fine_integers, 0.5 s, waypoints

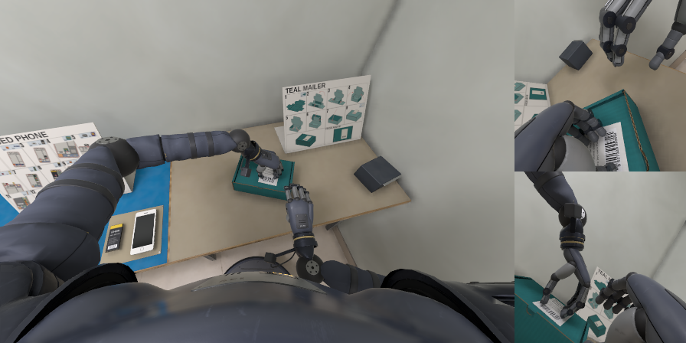R 367 -99 960, 79 8 -61, 61 6 79, 52, tips 15 13 124, 21 80 126, 3 80 126, -13 81 122, -28 83 109. L 482 -38 911, 0 0 -100, -8 100 0, 36, tips 15 -21 124, 21 -72 125, 4 -72 125, -12 -73 122, -27 -75 109. Base. Head 1 57. Camera 119 1 1507, 54 1 -84, 2 -100 0
36719,-9936,95991,16044,17700,8639,5186,1469,1318,12408,2114,7986,12564,349,8022,12558,-1261,8065,12165,-2760,8283,10942,48196,-3832,91076,-1247,31388,75,3650,1497,-2077,12437,2131,-7221,12503,415,-7233,12531,-1224,-7324,12174,-2732,-7533,10946,0,0,0,186,9999

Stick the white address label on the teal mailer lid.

36796,-9974,96017,16067,17674,8642,5158,1494,1375,12408,2111,7992,12561,353,7951,12552,-1258,8085,12167,-2749,8221,10950,48414,314,99694,-4670,31074,25,5697,1498,-1094,12438,2111,-8263,12530,415,-8333,12531,-1224,-8324,12174,-2741,-8533,10962,23,-1,3,157,9983
